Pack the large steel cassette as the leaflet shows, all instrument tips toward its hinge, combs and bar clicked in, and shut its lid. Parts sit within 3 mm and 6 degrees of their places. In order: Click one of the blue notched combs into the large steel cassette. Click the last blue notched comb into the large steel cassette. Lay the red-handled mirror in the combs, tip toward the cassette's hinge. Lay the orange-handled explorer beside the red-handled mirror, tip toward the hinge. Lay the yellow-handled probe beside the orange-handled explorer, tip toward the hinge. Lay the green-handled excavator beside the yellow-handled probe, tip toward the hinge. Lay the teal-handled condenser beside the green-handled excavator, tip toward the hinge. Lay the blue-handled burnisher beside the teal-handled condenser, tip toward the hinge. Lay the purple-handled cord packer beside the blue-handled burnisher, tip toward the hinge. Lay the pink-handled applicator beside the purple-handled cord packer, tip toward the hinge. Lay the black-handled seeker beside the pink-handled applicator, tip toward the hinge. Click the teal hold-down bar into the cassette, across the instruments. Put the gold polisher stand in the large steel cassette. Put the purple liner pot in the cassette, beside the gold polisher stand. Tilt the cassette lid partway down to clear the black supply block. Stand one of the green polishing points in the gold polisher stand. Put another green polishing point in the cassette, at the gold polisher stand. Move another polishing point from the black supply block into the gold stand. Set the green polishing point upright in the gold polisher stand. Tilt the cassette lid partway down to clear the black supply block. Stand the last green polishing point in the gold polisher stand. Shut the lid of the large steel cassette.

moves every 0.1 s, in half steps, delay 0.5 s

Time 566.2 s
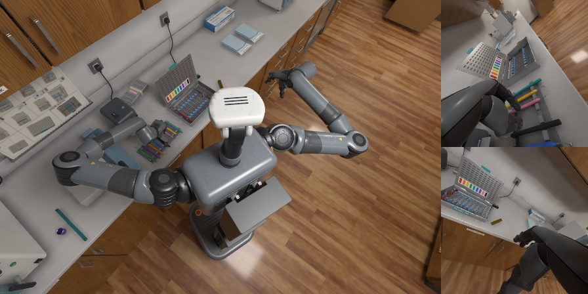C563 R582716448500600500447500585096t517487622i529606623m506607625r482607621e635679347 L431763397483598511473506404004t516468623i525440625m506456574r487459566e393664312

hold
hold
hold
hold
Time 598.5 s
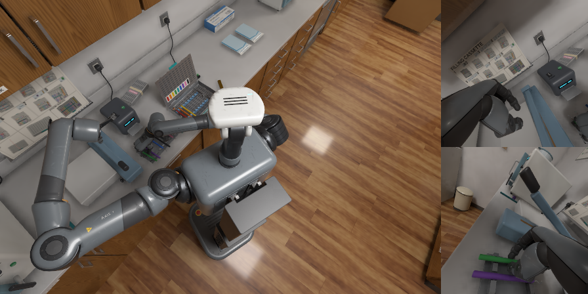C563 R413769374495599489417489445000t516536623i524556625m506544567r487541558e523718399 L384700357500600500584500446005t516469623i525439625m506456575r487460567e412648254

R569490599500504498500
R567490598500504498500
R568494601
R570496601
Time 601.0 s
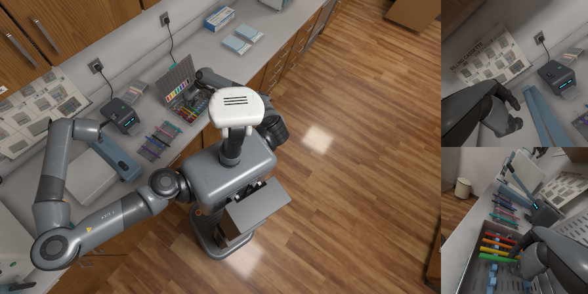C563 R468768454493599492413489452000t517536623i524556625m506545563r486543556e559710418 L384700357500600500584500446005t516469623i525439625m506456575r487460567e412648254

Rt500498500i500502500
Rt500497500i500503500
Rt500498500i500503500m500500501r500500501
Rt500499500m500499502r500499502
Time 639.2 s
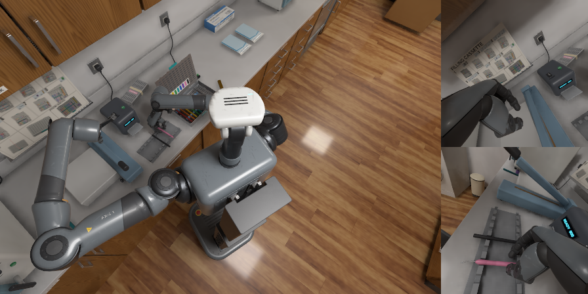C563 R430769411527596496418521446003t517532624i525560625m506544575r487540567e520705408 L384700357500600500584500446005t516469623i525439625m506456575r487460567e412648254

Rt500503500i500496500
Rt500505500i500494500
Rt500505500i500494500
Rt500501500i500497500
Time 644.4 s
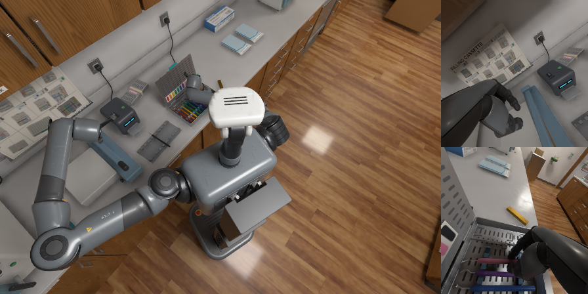C563 R483767469472596504585523547000t516536624i524555625m506545563r486543556e555717413 L384700357500600500584500446005t516469623i525439625m506456575r487460567e412648254

R500512500502508498500
R500516498500508500500
R500516498t503507498i500493498
R500510500500500500500t501502499i500498499
Rt500499500i500501500
hold
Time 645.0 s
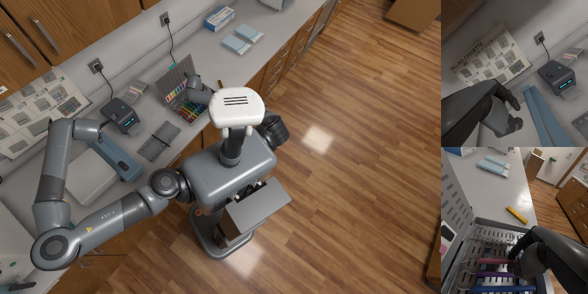C563 R483767469472596505586522546000t516536624i524555625m506545563r486543556e554717413 L384700357500600500584500446005t516469623i525439625m506456575r487460567e412648254

Rt500498500i500502500
Rt500497500i500502500
Rt500496500i500504500
Rt500495500i500503500
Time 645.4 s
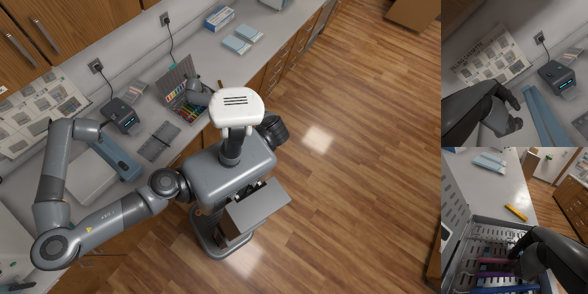C563 R483770469473596506587522543000t517535624i524556625m506545563r486543556e553718412 L384700357500600500584500446005t516469623i525439625m506456575r487460567e412648254

hold
Rt499496500
hold
Rt499496501
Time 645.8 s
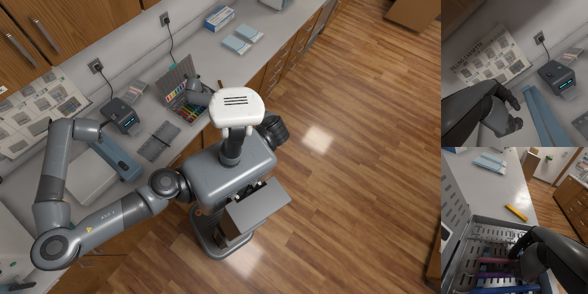C563 R483770469473596506587522544002t517533623i524558625m506545563r486543556e553718412 L384700357500600500584500446005t516469623i525439625m506456575r487460567e412648254

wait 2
R500486500
R498470498500498500500t500500501m500499511r500497510
R497462495500484500500t500503500m500499508r500498508
R493462492502468500500m500500507
R490468488502454500500m500500504r500500503e536482514
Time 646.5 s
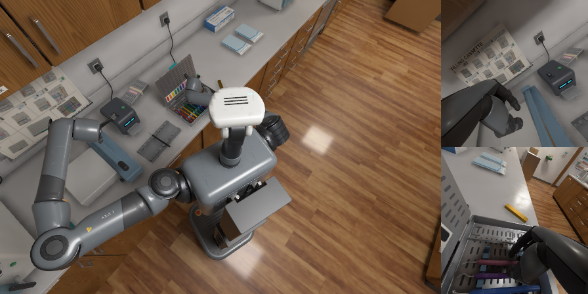C563 R483770469473596507587522543006t517530623i525561625m506545563r486543556e553718412 L384700357500600500584500446005t516469623i525439625m506456575r487460567e412648254

R485472484502444500500t500502500
R481474482500440498500
R480478479500438498500
R478480479502438498500
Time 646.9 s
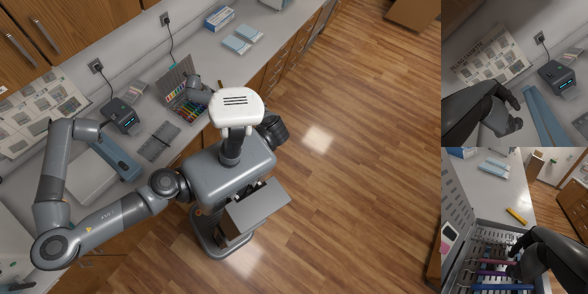C563 R483764469472596504583522551006t516530624i525561625m506544572r487541564e555717413 L384700357500600500584500446005t516469623i525439625m506456575r487460567e412648254

R478484477503440497500e528478512
R479484475503440497500
R478484477503440497500
R477486473503440497500
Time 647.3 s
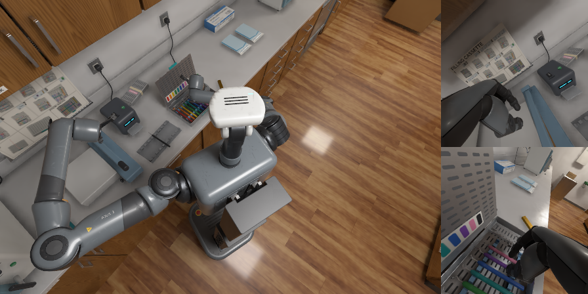C563 R479758465473596494555520581004t517532624i525561625m506544575r487541566e562714415 L384700357500600500584500446005t516469623i525439625m506456575r487460567e412648254

R474486470505440497500
R474488468505440495500
R474490468507440495500
R473492465509440498500e506480510
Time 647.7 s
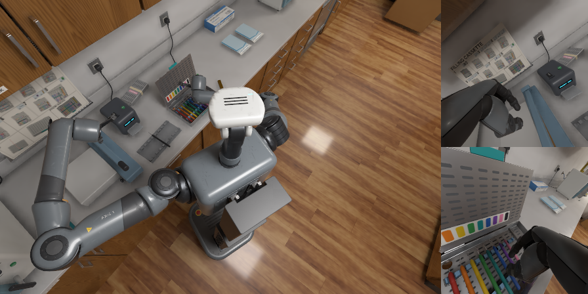C563 R475754459481597486514517598003t517533624i525561625m506544575r487541566e568709417 L384700357500600500584500446005t516469623i525439625m506456575r487460567e412648254

R474494462509440498500
R474496458511440498500
R472496457513442499500
R471498455514442501500
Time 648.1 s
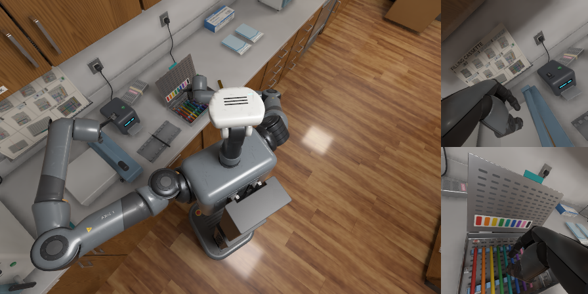C563 R469752452492598483470513594003t517533624i525561625m506544575r487541566e570706419 L384700357500600500584500446005t516469623i525439625m506456575r487460567e412648254

R472500451514442501500
R472502449516442503500
R471504447517442506500
R471508447516444510500
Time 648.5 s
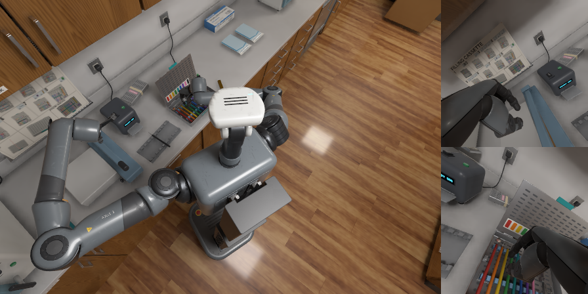C563 R464751444500599490431508572003t517533624i525561625m506544575r487541566e571703421 L384700357500600500584500446005t516469623i525439625m506456575r487460567e412648254

R470510442516444512500e495494503
R470512438516444512500
R470514438517446514500
R469520436517448518500
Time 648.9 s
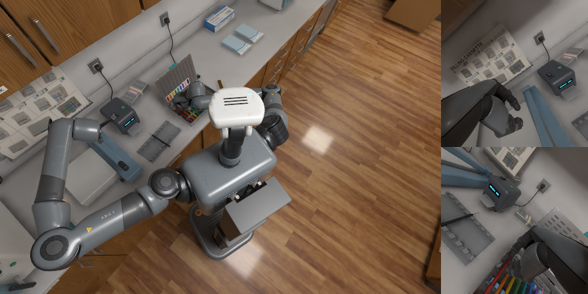C563 R457751434501600503407500536003t517533624i525561625m506544575r487541566e570701422 L384700357500600500584500446005t516469623i525439625m506456575r487460567e412648254

R466524431516448522500
R463532426513450523500
R461538426511456523500
R460540430510464521500
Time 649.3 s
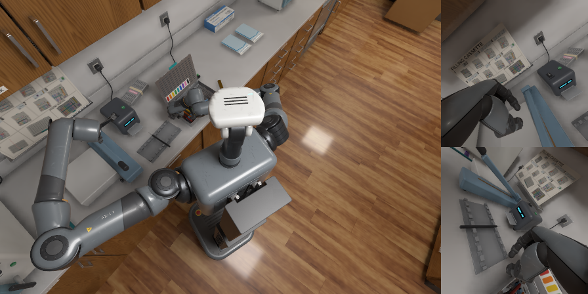C563 R450753422489598514401490494003t517533624i525561625m506544575r487541566e568700422 L384700357500600500584500446005t516469623i525439625m506456575r487460567e412648254

R464540441509474516500
R472532459504486511500
R483522476501494504500
R492510490
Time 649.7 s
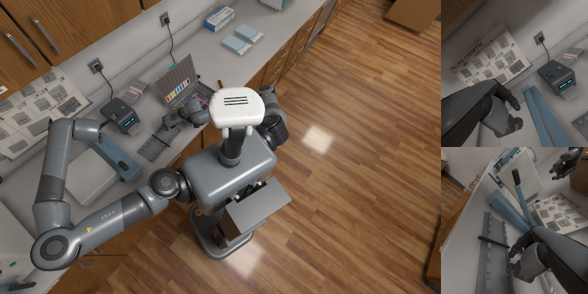C563 R441759407468593518413478456003t517533624i525561625m506544575r487541566e565703421 L384700357500600500584500446005t516469623i525439625m506456575r487460567e412648254

R498504498
hold
hold
hold
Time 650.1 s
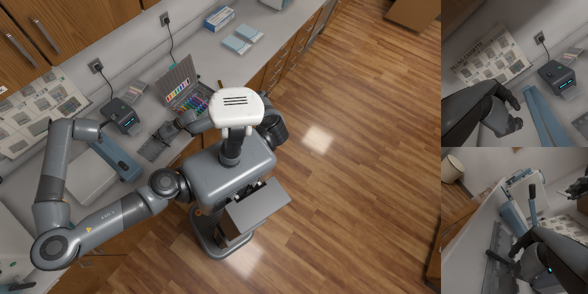C563 R433766396456588516424473441003t517533624i525561625m506544575r487541566e558709418 L384700357500600500584500446005t516469623i525439625m506456575r487460567e412648254

R496508501
R491518502498500502500
R491520502
R493518505
R496510501
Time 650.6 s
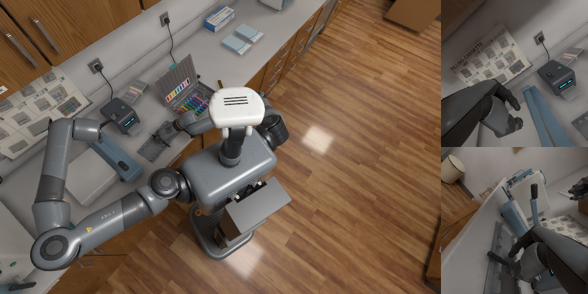C563 R433767395456588516424473441003t517533624i525561625m506544575r487541566e556710418 L384700357500600500584500446005t516469623i525439625m506456575r487460567e412648254

hold
Rt501504500i500495500
Rt501506500i500493500
Ri500493500
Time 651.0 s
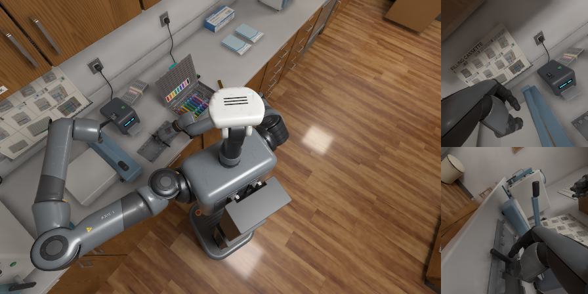C563 R431771395455588515424472441003t517533624i525561625m506544575r487541566e555711417 L384700357500600500584500446005t516469623i525439625m506456575r487460567e412648254

Rt501503499i500496499
Rt501505498i500493497m500500499
Rt501509497i499490496m500500497r500500497
Rt501507498i499493497
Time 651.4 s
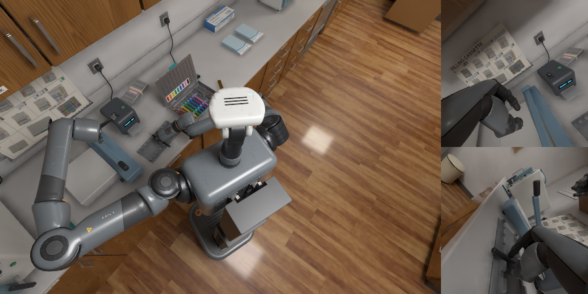C563 R431771395455588515424472441001t516534624i525559626m506544575r487541566e554712417 L384700357500600500584500446005t516469623i525439625m506456575r487460567e412648254

Rt501505498i499495498m500500497r500500497
Rt502505499m500500497r500500497
Rm500500497
hold
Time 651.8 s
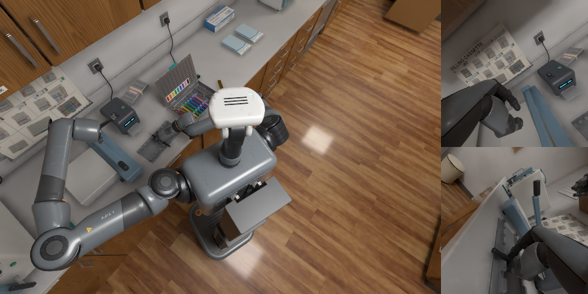C563 R431771395455588515424472441000t516536624i524556625m506544574r487541566e554712417 L384700357500600500584500446005t516469623i525439625m506456575r487460567e412648254

R500498500
R502488500
R506476499500502500500
R513462507501506496500
R523450517502510492500
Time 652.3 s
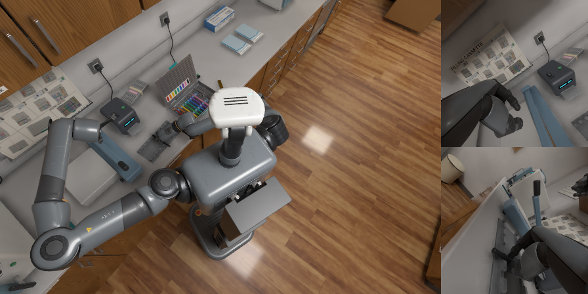C563 R431772395455588515424472441000t516536624i524556625m506544570r487541562e554712417 L384700357500600500584500446005t516469623i525439625m506456575r487460567e412648254

R537446547501516488500
R550452572501518486500
R559460588501518486500
R560470593501514488500t501506498i499494498m500500499r500501499
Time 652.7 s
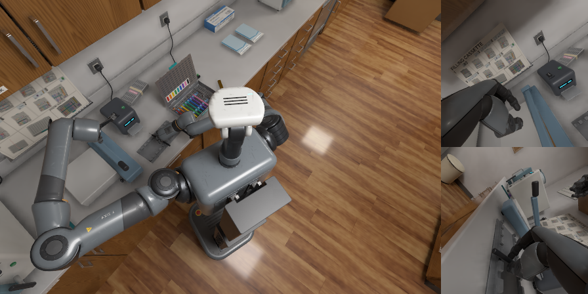C563 R431769396455588516424472442000t516536624i524556625m506544569r487541561e555711417 L384700357500600500584500446005t516469623i525439625m506456575r487460567e412648254

R559478595500510492500t501507498i499493498m500500498
R559482595499508494500t501508497i499492497r500501498
R561488595501506496500t501505498i499494498
R565492598t502505499i500495498r500499500
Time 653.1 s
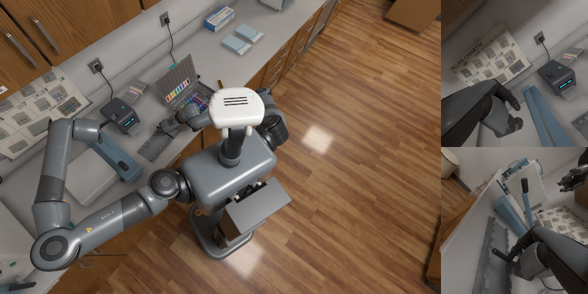C563 R439758405464591521416479450000t516536624i524556625m506544569r487541561e563704421 L384700357500600500584500446005t516469623i525439625m506456575r487460567e412648254

R567498598500500502500m500500501r500500501
R565504598499498504500
R565512596501496504500
R566516592501492506500
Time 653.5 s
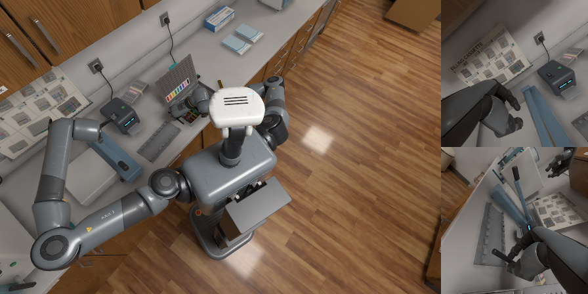C563 R453753425472593523411484457000t516536624i524556625m506544567r487542560e573689425 L384700357500600500584500446005t516469623i525439625m506456575r487460567e412648254

R565526588498488510500
R561536585499486512500
R549544568499486512500
R538546551500488510500t502507498i500493498
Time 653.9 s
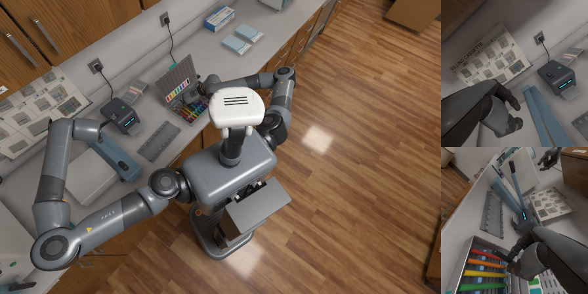C563 R467752446471593524411483458000t516536624i524556625m506544568r487541560e581677425 L384700357500600500584500446005t516469623i525439625m506456575r487460567e412648254

R522538529501494506500m500500499r500500499
R510526512m500500498
R503512503t501505498i499495498m500500499
R502504500m500500501r500500501
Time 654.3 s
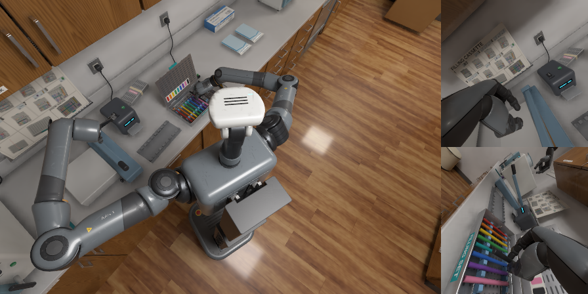C563 R481757466462590522416477451000t516536624i524556625m506544568r487542560e585688422 L384700357500600500584500446005t516469623i525439625m506456575r487460567e412648254

R502500500500500500500
Rt502505499
hold
hold
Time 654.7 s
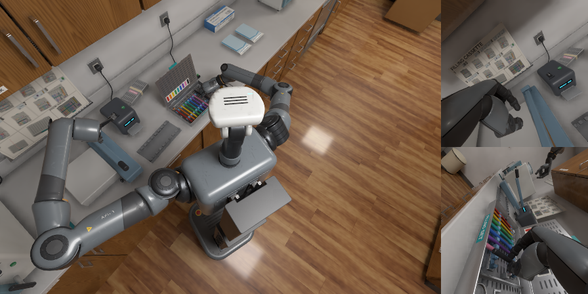C563 R486765474456588519420472447000t516536624i524556625m506544567r487542560e581697421 L384700357500600500584500446005t516469623i525439625m506456575r487460567e412648254

R500504500502504502500
R502510498503506505500
R502516498
R500516500502502502500t501504499i500496499
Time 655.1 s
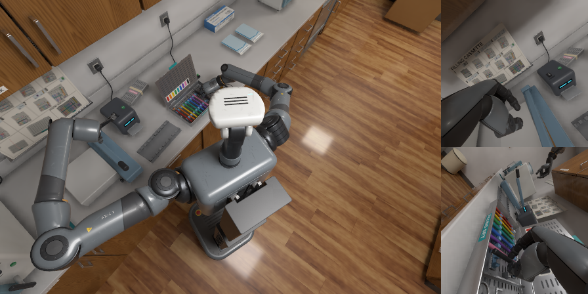C563 R487766474456588519420472447000t516536623i524556625m506544568r487542560e581697420 L384700357500600500584500446005t516469623i525439625m506456575r487460567e412648254

R500512500t500501500i500499500
Rt500499500i500501500e500494502
Rt500499500i500501500
Rt500498500i500502500
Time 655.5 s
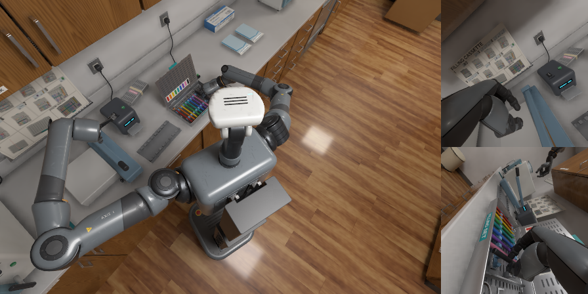C563 R487767473455587521419471448000t516536624i524556625m506544568r487542561e582698420 L384700357500600500584500446005t516469623i525439625m506456575r487460567e412648254

Rt500497500i500502500
Rt500497500i500503500
Rm500500503r500499502
Rt501499500r500499503
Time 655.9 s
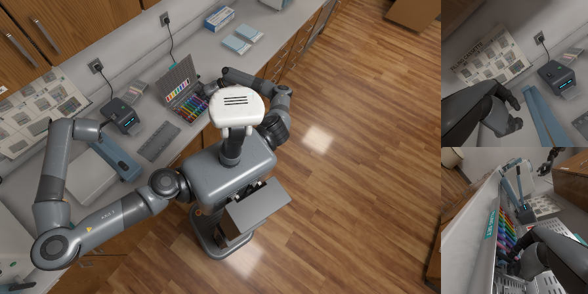C563 R487770474455586522419471449000t516535624i524557626m506544568r487542561e581699420 L384700357500600500584500446005t516469623i525439625m506456575r487460567e412648254

Rt501500500i500502500
hold
hold
Ri500502500
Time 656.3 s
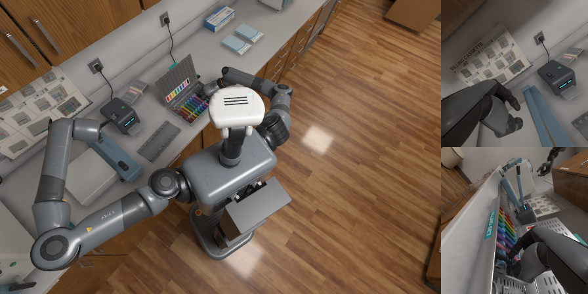C563 R487769474455586522419471449003t516532624i525559625m506544568r487542561e581698420 L384700357500600500584500446005t516469623i525439625m506456575r487460567e412648254

hold
Ri500502500
Ri500502500
Lt500504501i501493501m500500504
Lt500517503i502479503m500498521
Lt500533501i503464501m500477541
Ri500502501 Lt500538497i504464497m500444543
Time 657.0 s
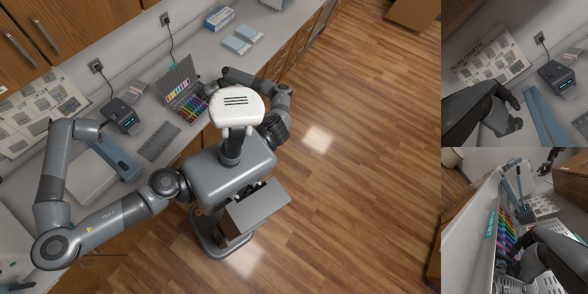C563 R487769474455586522419471449005t517531624i525561625m506544571r487541563e581698420 L384700357500600500584500446005t516469623i525439625m506456575r487460567e412648254

Lt501528496i502476496m500446528
Li501489497m500459509
Lm500482500
hold
R500498500 L500500502t500498500i500503501m500502499
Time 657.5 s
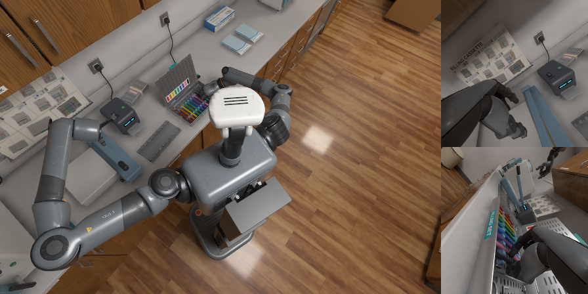C563 R487769474455586522419471449005t517531624i525561624m506544571r487541563e581698420 L384700357500600500584500446046t516491626i527411628m506447607r487460567e412648254

R500486500 L497494512500498502500t500493502i499509501m500510500
R500470498 L493492521499492504500t499488501i499511501m500512500
R516456491495500505500i500499500m500500501r500500501 L487502514496482509500t499485501i499512500m500512500
R535448481489498512500m500500503r500500502 L480518498495472513500t500488500i499510500m500512500
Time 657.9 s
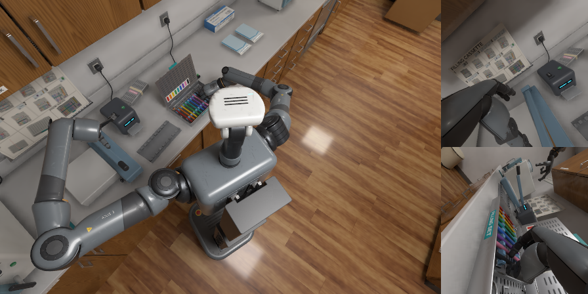C563 R487769474455586522419471449005t517531624i525561625m506544571r487541563e581698420 L384700357500600500584500446096t517512622i529395624m506395625r487460567e412648254

R557438473483498521500r500500502 L479534475492464517500t500490500i499511500m500512500
R574430471478502528500i500499500r500500502e572500460 L479544457490458516500t500488500i499511500m500512500
R587430476474510527500m500500501e580512444 L477550446491458514500t500488500i499511500m500512500
R594434479475518521500m500500501e585512430 L476554440491460512500t500490500i499511500m500512500
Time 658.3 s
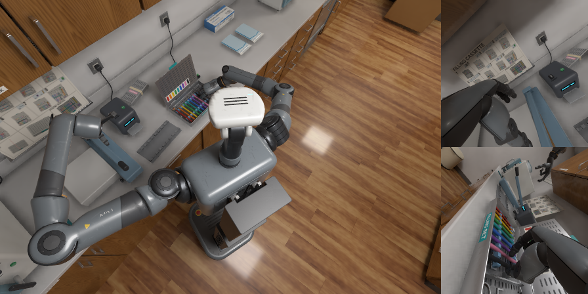C563 R487765473454586522420470449006t517531624i525563625m506544571r487541563e583697420 L383699359498600499586501449082t517503624i528405625m506405625r487460567e410647257

R599440485479526510500e584500424 L477556438492460509500t500491500i499512500m500512500
R603446489482532500500e580486421 L475558435492460507500t500491500i499506500m500505500
R601452495483536492500e574470422 L474558433495462505500t500491500i499506500m500505500
R600458499483540484500e565456426 L474560431495462503500t500498499i500504499m500503499
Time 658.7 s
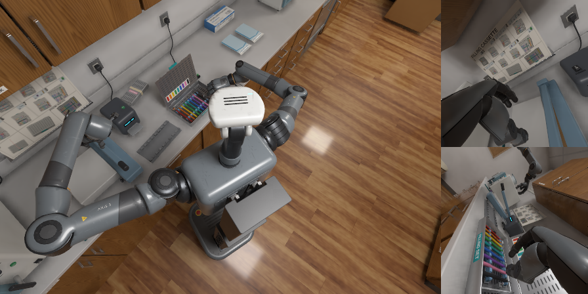C563 R500751467441580511425452455005t517531624i525561625m506544574r487541566e596694414 L378707353488599491596509475053t517488624i527419625m506419625r487460567e407647262

R598464503485540476500e553446434 L476558431497464503500t500499500i500503500m500502500
R594470508484540472500 L476558431498464502500t500499500i500502500m500501500
R592474512480538469500 L474558431500464500500t500494499i500503499m500502499r500500499
R584480516479538467500 L474558431502464500500t500499500i500501500m500501500r500500501
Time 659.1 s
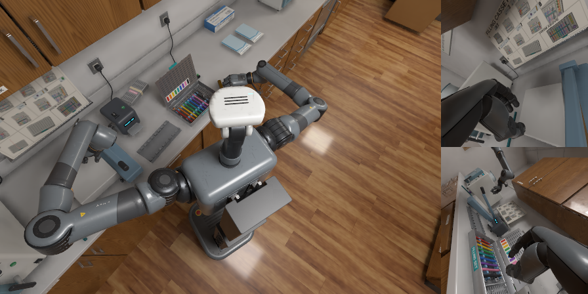C563 R521738464440579512421443479005t517531624i525561625m506544575r487541566e614693398 L372719339486597482599515503030t517477624i526430625m506431625r487460567e405647263

R578490519477536464500e502430490 L474558429504466501500t500499500i500499500r500500501
R575496522477532462500e499462496 L473558427506468501500m500499501
R566506527479528467500e494480507 L473558425508468500500
R555514528480524471500e490488518 L475556425510468500500r500500499
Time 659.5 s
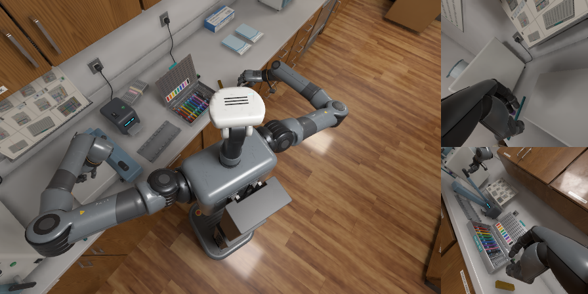C563 R543731465460590517410458510005t517531624i525561625m506544575r487541566e626681384 L367732324490597477594516530024t517474624i525434625m506434625r487460567e405649263

R538518523486516481500e487486522 L473554427512470503500
R521518517494508490500 L471556424514472503500
R509512508 L470556422514476503500
R502502502500500498500 L468552421514480503500
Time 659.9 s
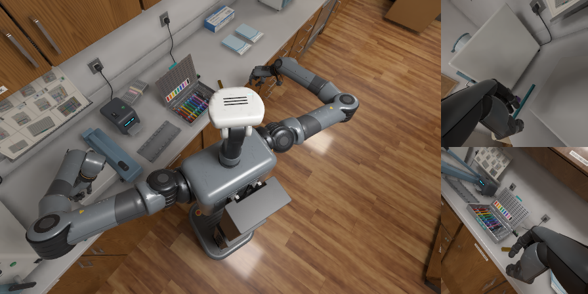C563 R560730468487599508408486538005t517531624i525561625m506544575r487541566e628666381 L361745308496598479583515554022t517472624i525434625m506434625r487460567e405650262

L469548428514484503500
L471540436510490502500
L479528455506494501500
L485516474
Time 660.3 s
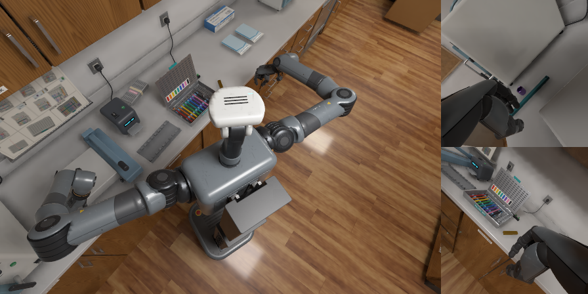C563 R567734472499600499412500547005t517531624i525561625m506544575r487541566e625663385 L355758292498599488569510572022t517472624i525434625m506434625r487460566e406651261

L492506488
hold
hold
hold
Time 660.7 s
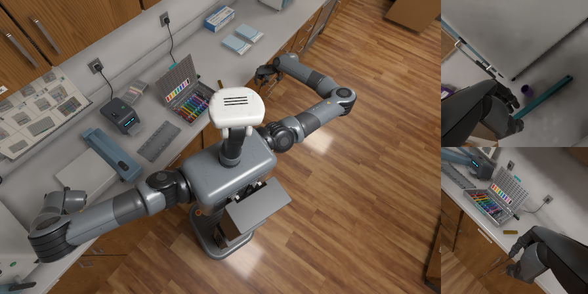C563 R567734472500600499412500547005t517531624i525561625m506544575r487541566e625662386 L349768277498600496561505579022t517472624i525434625m506434625r487460566e405652260

hold
L500512500
L500522500
L500524500
R500500500 L498520500
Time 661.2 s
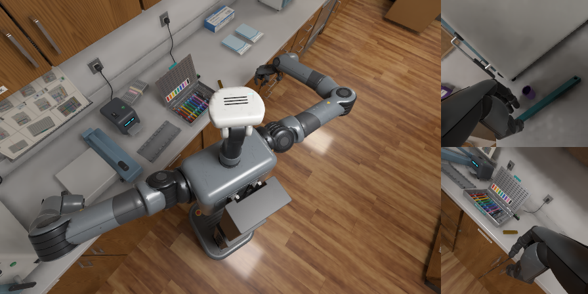C563 R567734472500600499412500547005t517531624i525561625m506544575r487541566e625662385 L347769275498600497560504580022t517472624i525434625m506434625r487460566e405653261

hold
hold
hold
L500502500t500495500i500505500m500505500
